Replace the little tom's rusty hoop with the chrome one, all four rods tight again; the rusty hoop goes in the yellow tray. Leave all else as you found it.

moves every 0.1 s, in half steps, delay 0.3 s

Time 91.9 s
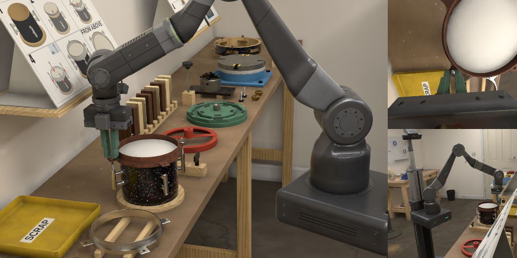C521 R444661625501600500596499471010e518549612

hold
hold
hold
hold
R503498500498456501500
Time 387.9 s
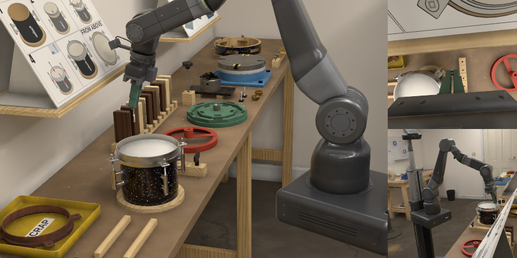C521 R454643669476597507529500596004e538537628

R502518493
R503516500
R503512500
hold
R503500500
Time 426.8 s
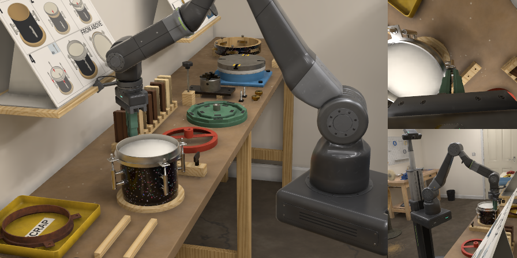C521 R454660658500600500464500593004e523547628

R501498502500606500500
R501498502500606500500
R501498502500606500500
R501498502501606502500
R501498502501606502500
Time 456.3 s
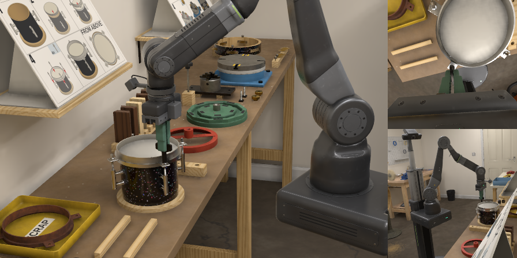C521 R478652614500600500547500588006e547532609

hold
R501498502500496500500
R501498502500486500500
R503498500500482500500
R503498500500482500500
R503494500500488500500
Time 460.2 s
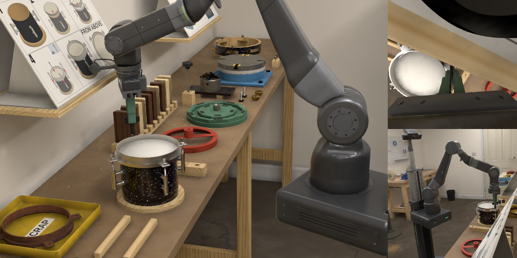C521 R454650659500600500478500598005e527543627

R503506500
R503502500
hold
hold
R503498500498520501500
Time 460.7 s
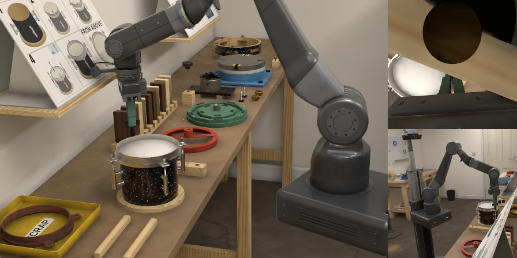C521 R454652658500600500478500598005e526544627

R503498500498538501500
R503498500500546500500
R503498500500546500500
R503498500500544500500
R503498500501542502500
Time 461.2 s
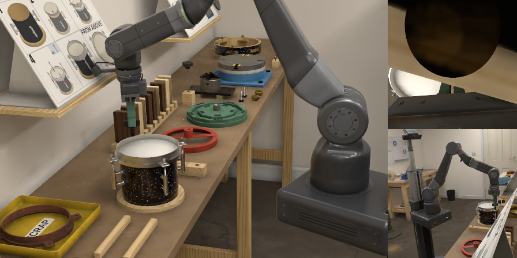C521 R454652659500600499492501600005e526544627

R503498500501540502500
R503498500500536500500
R501498502500532500500
R503498500500528500500
R503498500501518502500
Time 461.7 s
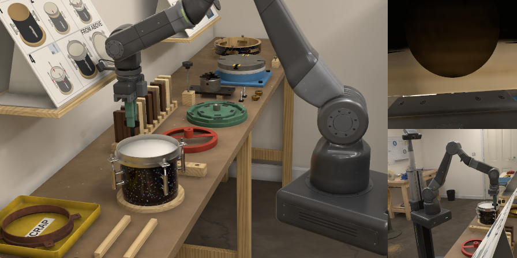C521 R454652658500600500531500595005e526544627

hold
R503498500500498500500
hold
hold
hold
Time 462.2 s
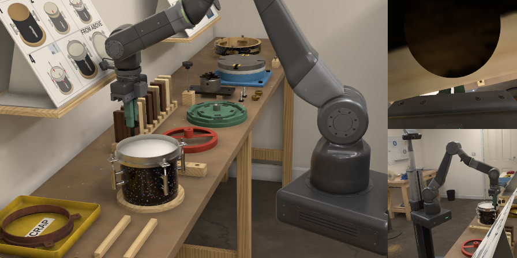C521 R454652658500600500547500588006e526544627

R503498500500504500500
R503498500500500500500
R503498500500492500500
R503498500500486500500
R503498500500482500500
R503496500500484500500
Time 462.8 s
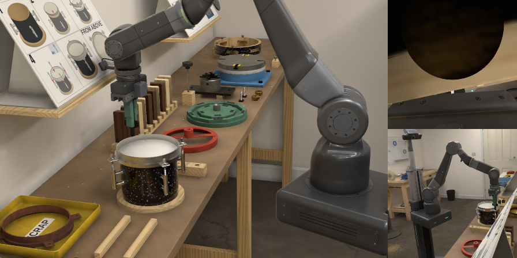C521 R454652658500600500544500590005e526544627

R503490500500490500500
R503488500
hold
hold
hold
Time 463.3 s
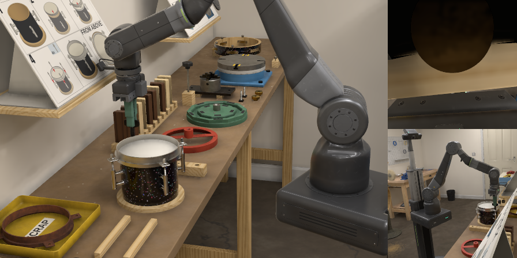C521 R454652658500600500533500594005e526544627

R503492500
R506482500500496500500
R513474502500484500500
R524472506500474500500
R539482512500466500500
R551492514500464500500
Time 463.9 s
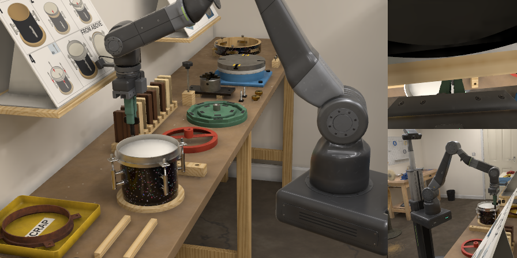C521 R454650658500600500531500595005e527543627

R557498514500464500500
R560498515500464500500
R558498516500462500500
R558498516500462500500
R558498516500464500500
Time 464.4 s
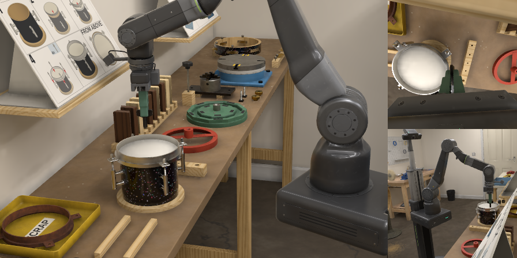C521 R465646661500600500502500600005e535538627

R558496516500464500500
R558498516500464500500
R558498516500464500500
R555500516502464499500
R553504513502464499500
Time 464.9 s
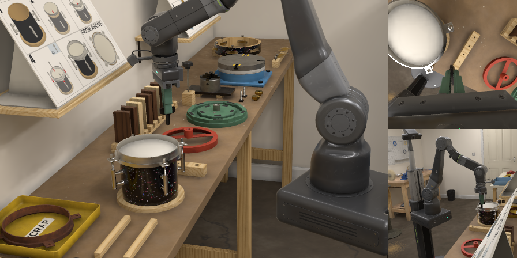C521 R480646665500600500468500595005e545534628

R544514512500464500500
R538524510500462500500
R525538505500462500500
R515550503500464500500
R507560502500464500500
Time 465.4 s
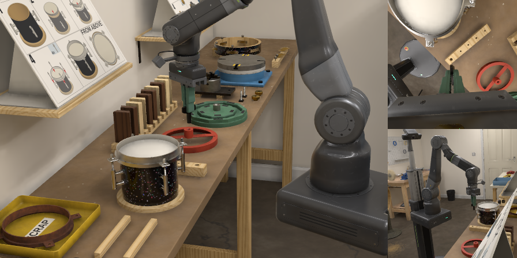C521 R494648669500600500438500578005e553531628

R503562500500464500500
R502562499500464500500
R502558499500466500500
R502552499501472502500
R502544499501478502500
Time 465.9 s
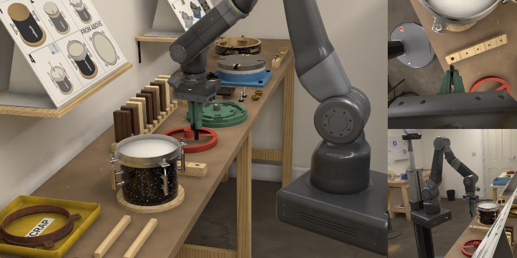C521 R497662670500600500415501552005e546534632

R502532499500486500500
R503522500
R503514500
R503510500
R502504499
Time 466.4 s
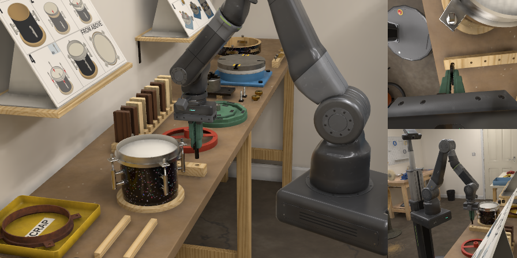C521 R497675670501600500405501531005e536540636

R502500499
hold
hold
hold
hold
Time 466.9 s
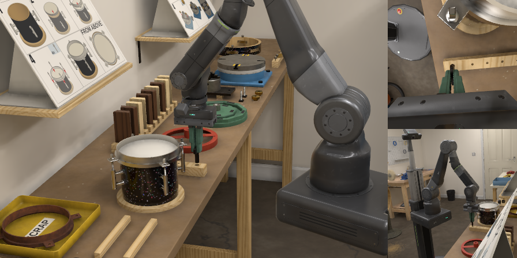C521 R497678670501600500405501531005e534541637

R502500499
hold
hold
R502498499
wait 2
R502502499
R502506499
R502508499
R502508499
R502510499
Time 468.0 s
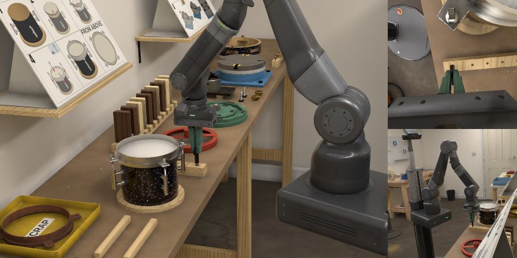C521 R497678670501600500405501531005e534541637

R503510500
R503510500
R503510500
R502510499
R500508500
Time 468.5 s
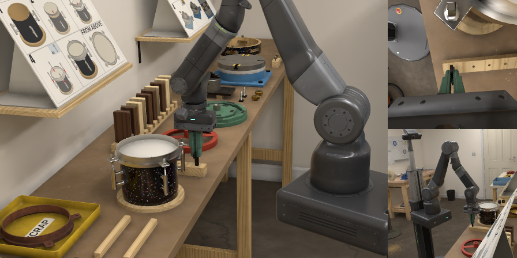C521 R497681670501600500405501531005e531543638

R500504500
hold
hold
R502498499501500502519
hold
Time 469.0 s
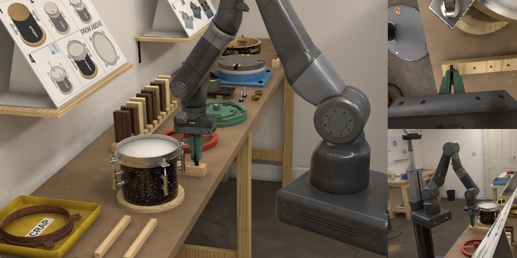C521 R497684670501600500405501531005e529544639

hold
R503498500
hold
hold
R502498499
R502488499
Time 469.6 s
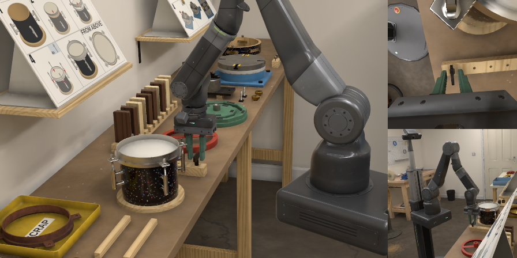C521 R497683670500600500405500531024e530544638

R503472500500498500540
R504446502506494498540
R508422501513492497540
R525414495517490496540
R542418491519488497533
R552430490516490497500
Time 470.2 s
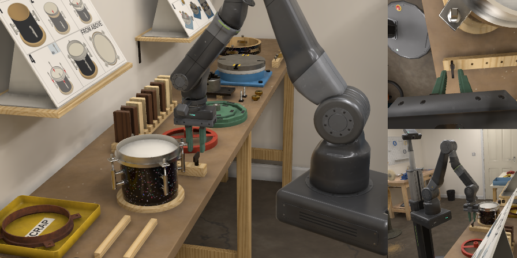C521 R497675670501600503404500528026e534541636

R552442490513492497500
R543456492510492497500
R535466491509494498500
R520482496
R507494499
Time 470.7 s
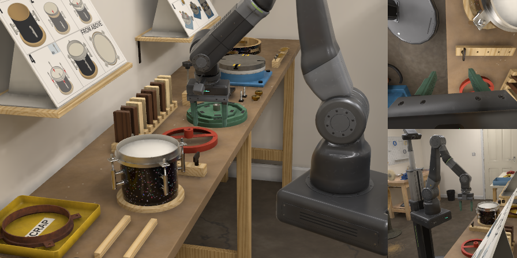C521 R508656668503598518402499519070e556530625

hold
hold
hold
hold
hold
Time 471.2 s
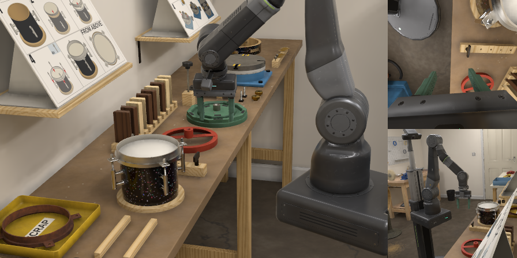C521 R512653667503598521402500517070e563528622

hold
hold
hold
hold
hold
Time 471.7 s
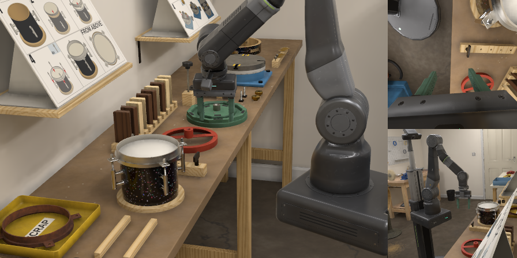C521 R512653667503598521402500517070e563528622

hold
hold
hold
hold
hold
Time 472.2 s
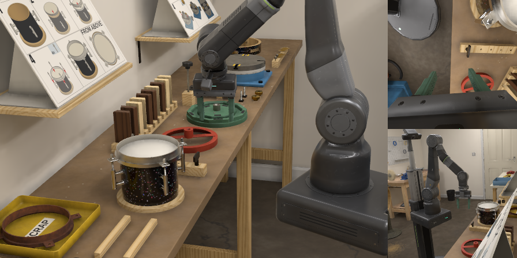C521 R512653667503598521402500517070e563528622

done
